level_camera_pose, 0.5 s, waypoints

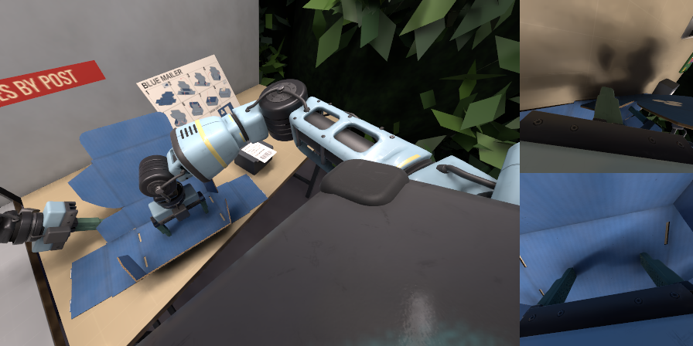R -224 493 249, -1 100 1, 78 0 62, 110. L -445 468 227, 52 74 43, 47 -67 58, 0. Base. Head -40 48. Camera 508, 0 74 67, 100 0 0
R444623312499600501578500562110 L389617307552574543547433558000 B500500500 E500500

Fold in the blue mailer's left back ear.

R445626312500600500578500562110 L402613300546578543562437547000
